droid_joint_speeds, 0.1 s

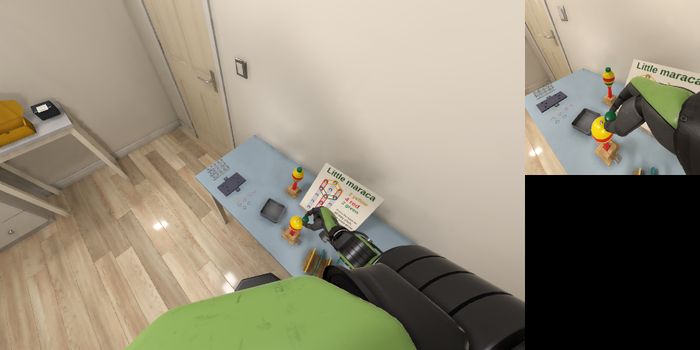R joints -44 36 134 -40 83, 319 -225 236, 32 47 -82, 83 -57 0, 9, tips 15 30 124, 15 64 125, 7 45 63, -10 43 56. Torso joints 898. Base. Head -12 55. Camera 121 -17 863, 56 -12 -82, -21 -98 0

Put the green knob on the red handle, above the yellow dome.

[0.18, -0.44, -0.01, -0.21, -0.33, 1.00, 0.000, 0.000, 0.000, 0.000, 0.000, 0.000, 0.000, 0.000, 0.000, 0.000, 0.000, 0.000, 0.000, 0.000, 0.000, 0.00, 0.00, 0.00]
